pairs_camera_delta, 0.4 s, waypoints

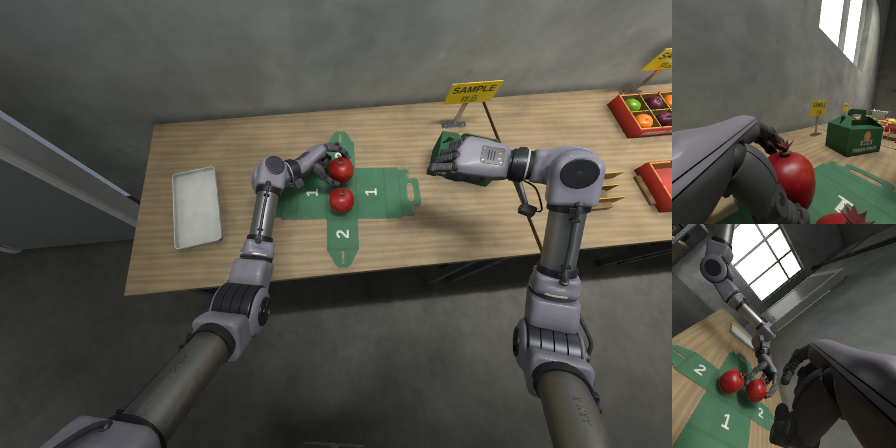R 229 -113 605, -41 0 91, -88 -27 -40, 13, tips 15 27 108, 23 66 110, 5 44 75, -11 40 67, -27 37 60. L 14 -163 788, 77 24 59, -30 95 1, 67, tips 15 -1 125, 24 -83 125, 5 -85 125, -12 -42 56, -28 -40 51. Base. Head 3 69. Camera 744, 0 -36 -93

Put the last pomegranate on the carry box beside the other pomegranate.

R: position x=+0 y=+0 z=+0 grip=-1 thumb thumb_x=+0 thumb_y=+0 thumb_z=+0 index index_x=+0 index_y=+0 index_z=+0 middle middle_x=+0 middle_y=+0 middle_z=+0 ring ring_x=+0 ring_y=+0 ring_z=-1 little little_x=+0 little_y=-1 little_z=-1 | L: position x=+0 y=+7 z=+21 grip=-15 thumb thumb_x=+1 thumb_y=-17 thumb_z=+0 index index_x=-1 index_y=+8 index_z=+0 middle middle_x=+0 middle_y=+8 middle_z=-1 ring ring_x=+0 ring_y=+1 ring_z=+0 little little_x=+0 little_y=+0 little_z=+0 | base forward=+0 left=+0 turn_left=+0.0
